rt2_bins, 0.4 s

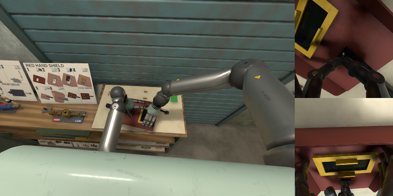R 452 23 34, -1 30 -95, -99 10 4, 126, tips 0 -76 145, 23 74 146, 0 74 147, -23 74 147. L 468 143 49, 8 -17 -98, -38 91 -19, 0, tips 0 6 144, 23 -97 134, 0 -5 146, -23 -97 134. Base. Head 4 57. Camera 121 5 771, 54 4 -84, 8 -100 0

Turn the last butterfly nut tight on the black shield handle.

0 128 128 128 128 128 128 17 128 128 128 128 128 128 128 128 128 128 128 128 128 128 125 128 128 128 255 128 137 131 128 129 129 128 117 134 128 130 129 128 128 128 128 128
